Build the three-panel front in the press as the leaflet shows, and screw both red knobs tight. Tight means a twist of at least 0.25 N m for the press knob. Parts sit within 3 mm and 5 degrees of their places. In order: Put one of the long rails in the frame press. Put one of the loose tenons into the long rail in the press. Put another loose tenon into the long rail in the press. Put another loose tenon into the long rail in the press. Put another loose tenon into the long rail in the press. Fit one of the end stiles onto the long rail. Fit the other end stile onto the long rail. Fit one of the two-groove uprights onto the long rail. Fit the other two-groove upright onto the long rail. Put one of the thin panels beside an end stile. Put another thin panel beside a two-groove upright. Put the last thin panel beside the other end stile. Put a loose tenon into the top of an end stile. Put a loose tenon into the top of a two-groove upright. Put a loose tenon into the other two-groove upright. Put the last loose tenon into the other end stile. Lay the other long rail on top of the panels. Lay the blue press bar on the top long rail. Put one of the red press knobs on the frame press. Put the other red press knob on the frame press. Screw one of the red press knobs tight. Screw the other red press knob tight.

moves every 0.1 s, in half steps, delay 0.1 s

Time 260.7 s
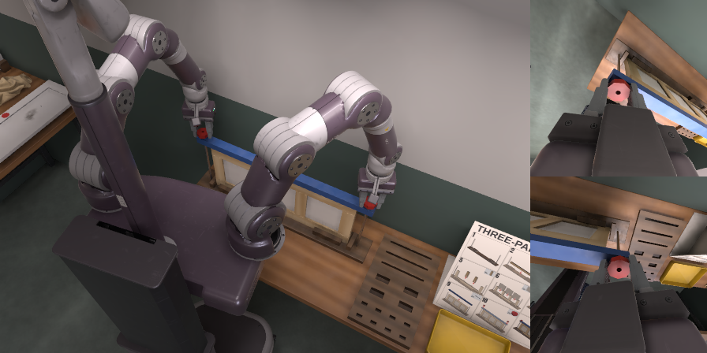C551 R570756425501600500597499478037e539638405 L445754498500600500597500477037e428639462

R496498498501610501500 L496498498499608499500
R494498500503608500500 L496498498501608499500
R494498500503608500500 L496498498501608499500
R494498500501608501500 L496498498500608500500
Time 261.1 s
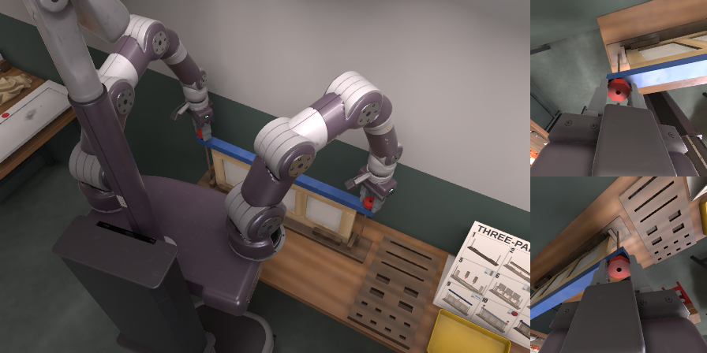C551 R570756425501600500551499414037e539638405 L445754498500600500551500414037e428639462

R494498500501610501500 L496498498500610500500
R497498500501608499500 L496498498500608500500
R497498500501608499500 L496498498500608500500
R496498501501610499500 L496498498500610500500
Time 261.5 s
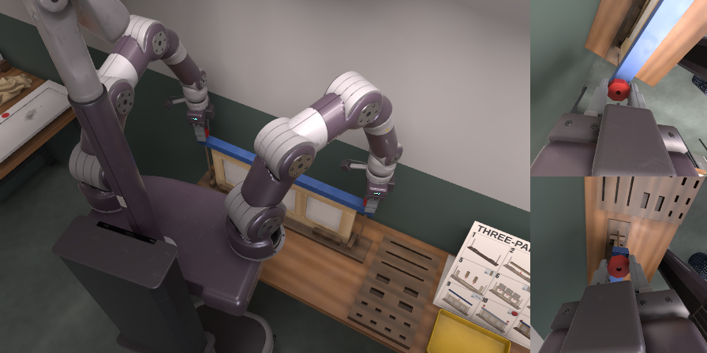C551 R570756425500600500474500403036e539638405 L445754498500600500474500403037e428640462

R496498501501602499514 L496498498500604500514
R496498501501564499500 L497498500500564500513
R497498500501524499500 L497498500500524500500
hold
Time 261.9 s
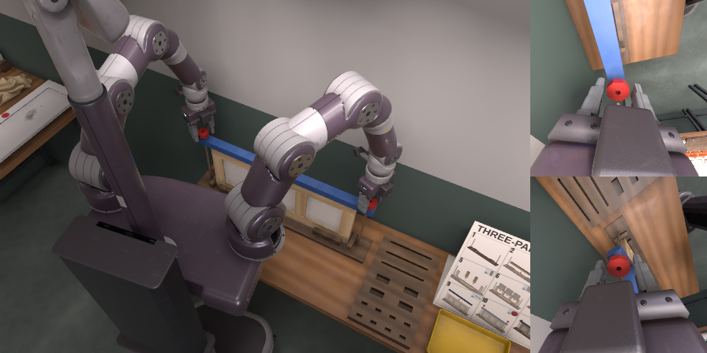C551 R570756426500600499419500441050e539638406 L445754498500600500419500441050e428640462

R499498499500492500500 L499498499501492499500
R499498499500456500500 L499498499500454500500
R499498499500414500500 L499500499500414500500
R497498497500394500500 L497500500500394500500
